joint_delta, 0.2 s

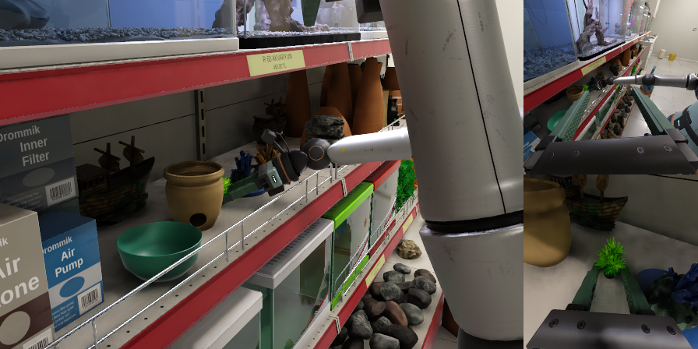R joints 73 6 -75 28 -90 17 -22, 785 -65 13, 80 42 -42, 46 -89 0, 40. L joints 60 57 6 102 -62 90 -5, 394 265 386, 43 -86 -26, -87 -47 12, 80. Torso joints 247. Camera 218 785 369, 46 -84 -29, -88 -48 0

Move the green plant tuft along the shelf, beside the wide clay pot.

R500490512484515509471497 L500500499499500500499500
